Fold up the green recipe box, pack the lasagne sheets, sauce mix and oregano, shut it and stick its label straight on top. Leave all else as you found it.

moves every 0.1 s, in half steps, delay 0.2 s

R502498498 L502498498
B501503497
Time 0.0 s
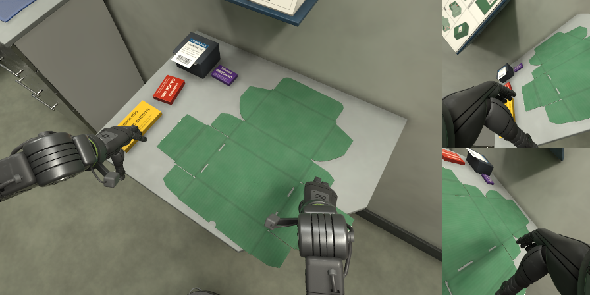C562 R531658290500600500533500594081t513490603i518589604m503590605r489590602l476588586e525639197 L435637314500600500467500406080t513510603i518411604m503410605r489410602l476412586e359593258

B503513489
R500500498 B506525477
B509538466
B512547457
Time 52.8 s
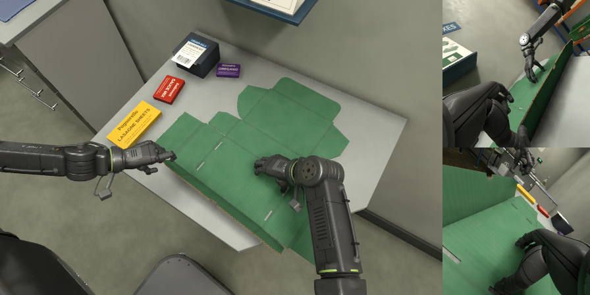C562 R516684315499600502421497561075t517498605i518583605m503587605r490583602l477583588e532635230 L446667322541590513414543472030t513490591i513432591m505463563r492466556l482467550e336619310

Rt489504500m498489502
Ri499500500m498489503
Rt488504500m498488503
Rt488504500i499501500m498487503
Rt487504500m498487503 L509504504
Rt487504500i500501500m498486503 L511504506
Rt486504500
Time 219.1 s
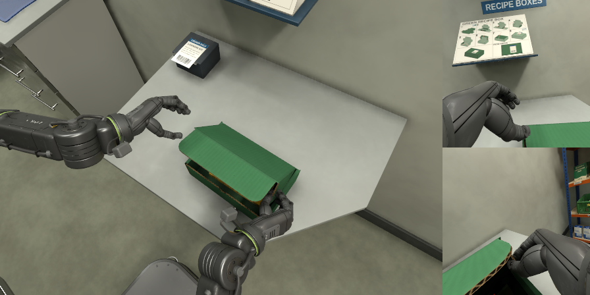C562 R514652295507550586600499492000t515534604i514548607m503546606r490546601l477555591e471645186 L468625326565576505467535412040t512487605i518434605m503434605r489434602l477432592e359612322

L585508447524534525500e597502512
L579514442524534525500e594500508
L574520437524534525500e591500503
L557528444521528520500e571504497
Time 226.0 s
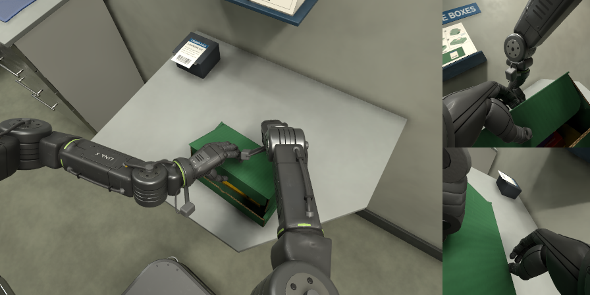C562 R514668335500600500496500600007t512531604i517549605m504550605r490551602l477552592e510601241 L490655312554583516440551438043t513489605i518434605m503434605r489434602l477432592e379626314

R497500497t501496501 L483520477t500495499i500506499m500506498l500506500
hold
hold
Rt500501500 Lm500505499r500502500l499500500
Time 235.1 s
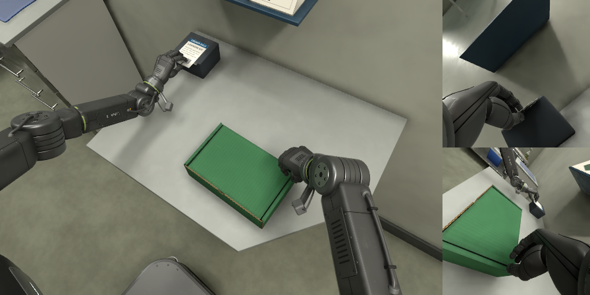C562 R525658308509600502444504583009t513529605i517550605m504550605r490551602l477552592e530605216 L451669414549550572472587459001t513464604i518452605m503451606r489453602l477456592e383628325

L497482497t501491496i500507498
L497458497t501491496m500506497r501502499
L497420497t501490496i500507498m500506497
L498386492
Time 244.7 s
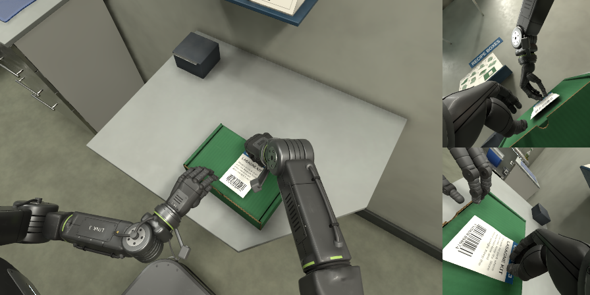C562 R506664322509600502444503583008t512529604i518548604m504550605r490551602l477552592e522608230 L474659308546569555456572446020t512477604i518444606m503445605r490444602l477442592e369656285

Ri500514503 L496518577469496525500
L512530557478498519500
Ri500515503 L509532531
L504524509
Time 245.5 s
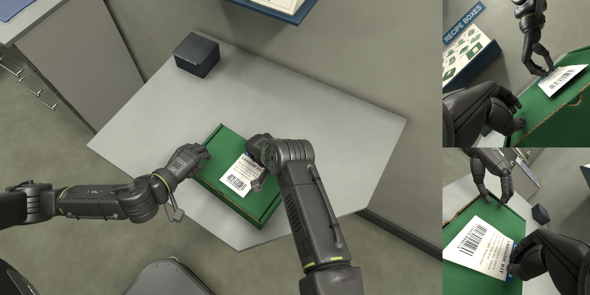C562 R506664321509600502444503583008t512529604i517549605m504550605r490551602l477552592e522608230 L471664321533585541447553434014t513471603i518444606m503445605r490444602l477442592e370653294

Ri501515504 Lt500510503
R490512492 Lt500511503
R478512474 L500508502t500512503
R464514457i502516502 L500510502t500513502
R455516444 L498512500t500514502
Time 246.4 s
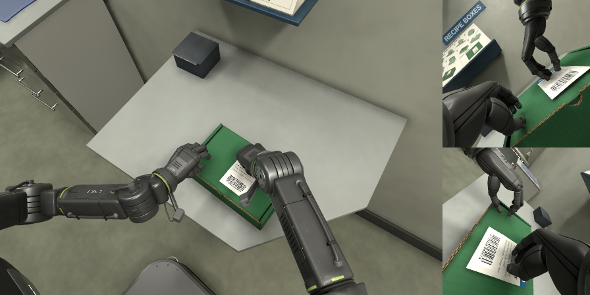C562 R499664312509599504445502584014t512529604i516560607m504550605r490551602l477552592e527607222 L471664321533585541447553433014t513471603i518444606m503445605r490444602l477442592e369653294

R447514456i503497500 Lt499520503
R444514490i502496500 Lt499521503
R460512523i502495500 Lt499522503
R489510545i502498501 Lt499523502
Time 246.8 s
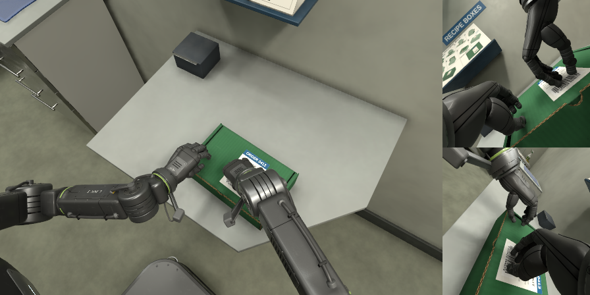C562 R491665305509600503445502583010t512529604i518553606m504550605r490551602l477552592e528608218 L471664321533585542447553434015t513472604i518444606m503445605r490444602l477442592e370653294

R521506557t501500500 Lt500524502
R540506563i501507502 Lt500525502
R551506563i500509502 Lt499526502
R553506562t500501500i500510502 L500514500t499527501
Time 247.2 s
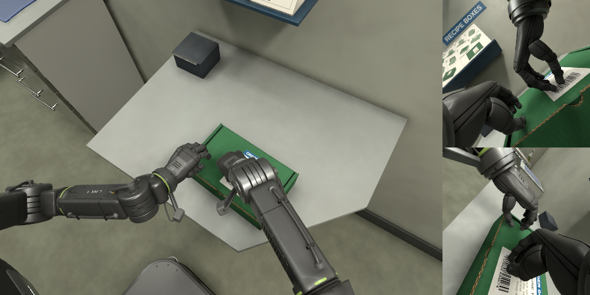C562 R491665313509600502444504583006t513529604i519544605m504550605r490551602l477552592e525609225 L471664322533585542447553434015t514472604i518444606m503445605r490444602l477442592e370653294

R553504562i500510502 Lt498528501
R553506562 Lt498528501
R555506543t499500500i500510503 Lt498528501
R557506510e499496504 Lt498529501
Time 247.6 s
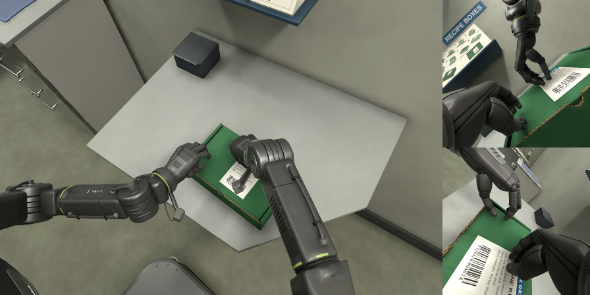C562 R499665324509600501444504583007t513529604i519548604m504550605r490551602l477552592e520609233 L471664322533585542448553434016t513473603i518444606m503445605r490444602l477442592e370653294

R562508476e517498476
R568510456i499507501e527496457 Lt497529501
R552514446i498501500 Lt497530501
R518516441i498494499
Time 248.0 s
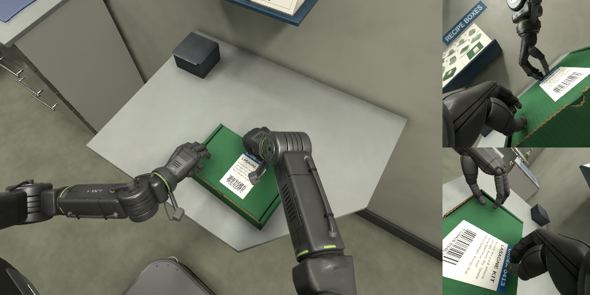C562 R508664323508600502444503583013t513529604i519561608m504550605r490551602l477552592e522608232 L471664322533585542448553433016t514474603i518444606m503445605r490444602l477442592e370653294

R482516436i498489499 Lt496530500
R463516432i500486498 Lt496531500
R454516430i500485497
R452516431i501488497 Lt497530501
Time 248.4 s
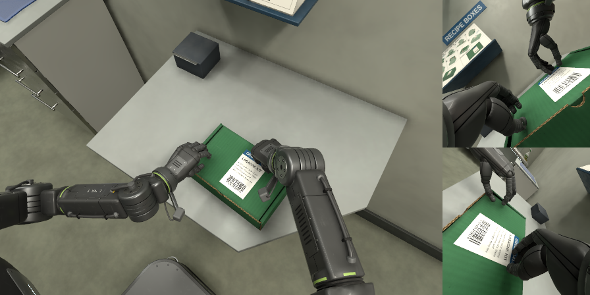C562 R508664314509600504445502583012t512529604i516557607m504550605r490551602l477552592e526608222 L471664322533585542448553433017t513474603i518444606m503445605r490444602l477442592e370653294

R452514431i501489497 Lt497529501
R451512433i501494498
R459508445i501499500e511498465
R472508465i501502501e508496480
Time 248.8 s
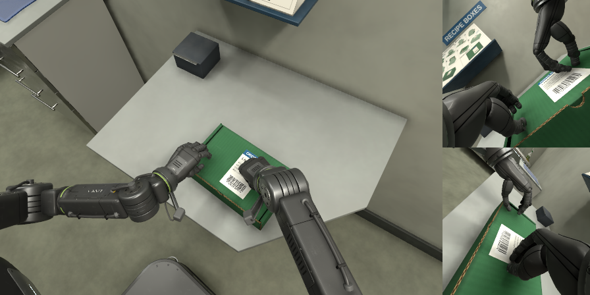C562 R500665304510600503445503583004t511530604i517544604m504549605r490551602l477552592e529608214 L471664322533585542448553434017t513475603i518444606m503445605r490444602l477442592e370653294

Rt502498501i501503501 Lt497528501
Ri501504501
Rt503498501i501505502 Lt498528501
Ri500506502m499501501
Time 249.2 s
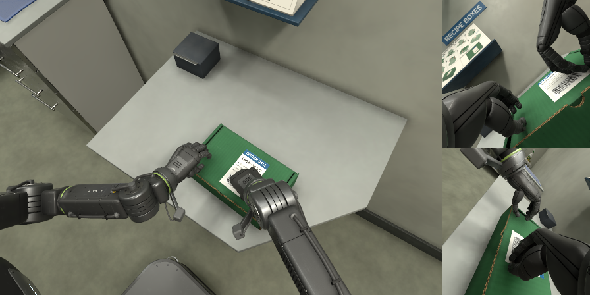C562 R497665300510600502445503583004t511530604i518544604m504549604r490551602l477552592e530607212 L471664322533585542448553434017t513474603i518444606m503445605r490444602l477442592e370653294

R499502496t504497500i500507502 L498510498
R499482496i500508502m499501501 L498490498
R501458496t503495500i500511502m500503501r500502500l500502500 L496464499t498534500i500494500m500494500r500493500l500494500
R510430488t500492500i500513501m500509501r500507500l500508500 L486438501t499536498i500490500m500490500r500489500l500490500e504498499
R521416473t498488500i500512500m501513500r500509500l499513500 L473422506e499504486
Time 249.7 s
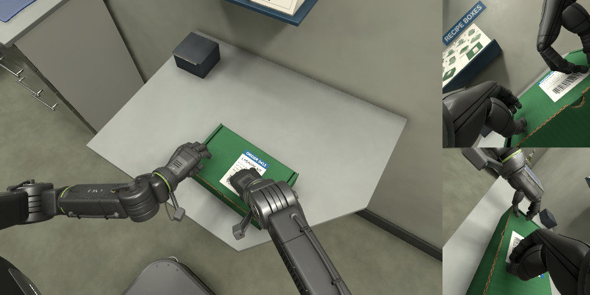C562 R497664299509600502444504583010t514528604i518550605m503550605r490551602l477552592e531606211 L471663322533585541447553433024t513481604i518444606m503445605r490444602l477442592e370653294

R540426450t498488500i500510499m500513499r500513500l500511500 L449424517t501499500e476502483
R558448430l500509500 L424440529t501482502
R573466421i500503500m500504500 L409456541t501479502
R576474416 L409466541t500485501
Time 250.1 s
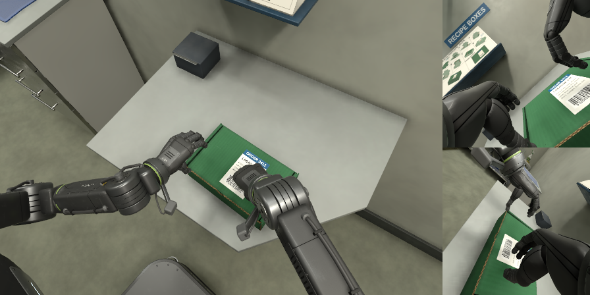C562 R502652295510600502444504583035t513516604i518564605m503563605r490562602l476564592e534600203 L466651324533585541447552433059t512507603i518434606m503435605r490434602l477432592e367653293

R578478415 L435478529
R572480419 L464488514
R553486441 Lt500498500
hold
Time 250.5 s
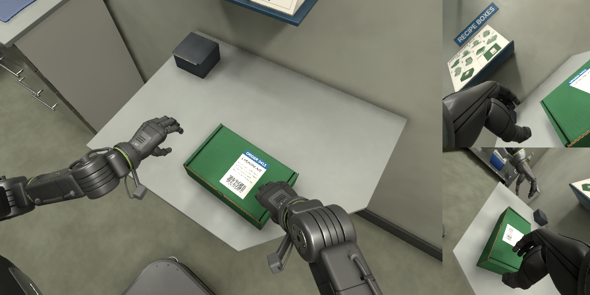C562 R514647281509600502444504583040t513513604i518566605m503566605r490566602l476568592e535597187 L453646330533585541447553434041t512488605i518434606m503435605r490434602l477432592e355648296

R508498490
hold
hold
hold
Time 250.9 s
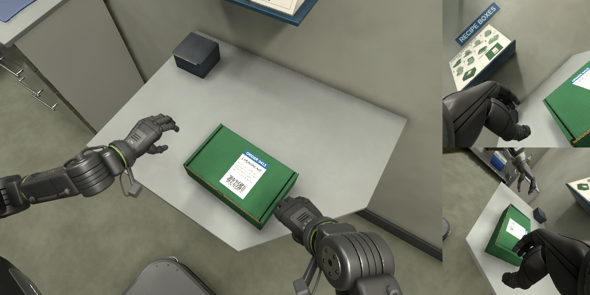C562 R520646275509600502444504583040t513513604i518566605m503566606r490566602l476568592e535596183 L453646330533585542447553433040t513487605i518434606m503435605r490434602l477432592e355648296

hold
hold
L500502498
hold
hold
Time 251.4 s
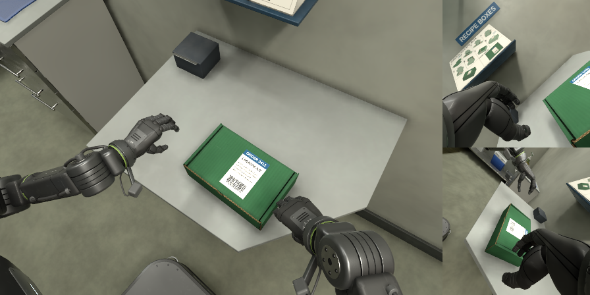C562 R520646275509600502444504583040t513513604i518566605m503566606r490566602l476568592e535596183 L453646330533585542447553433040t513487605i518434606m503435605r490434602l477432592e355648296

hold
hold
hold
hold
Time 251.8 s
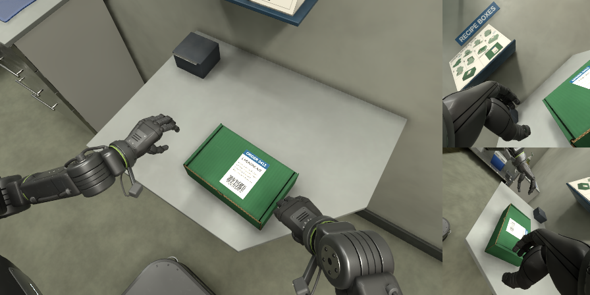C562 R520646275509600502444504583040t513513604i518566605m503566606r490566602l476568592e535596183 L453646330533585542447553433040t513487605i518434606m503435605r490434602l477432592e355648296

L498498498
hold
hold
hold
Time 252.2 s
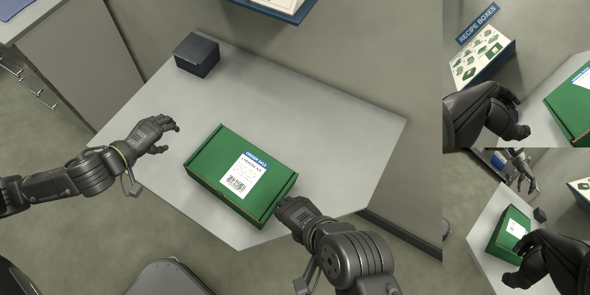C562 R520646275509600502444504583040t513513604i518566605m503566606r490566602l476568592e535596183 L453646330533585542447553433040t513487605i518434606m503435605r490434602l477432592e355648296

hold
hold
hold
hold
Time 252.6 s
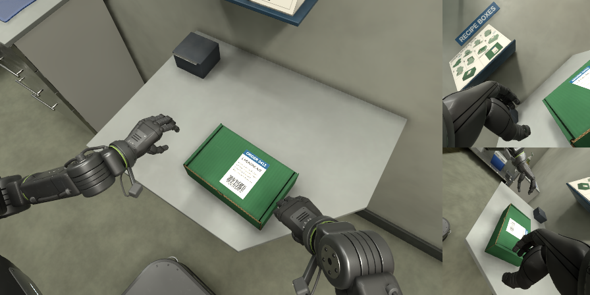C562 R520646275509600502444504583040t513513604i518566605m503566606r490566602l476568592e535596183 L453646330533585542447553433040t513487605i518434606m503435605r490434602l477432592e355648296

done
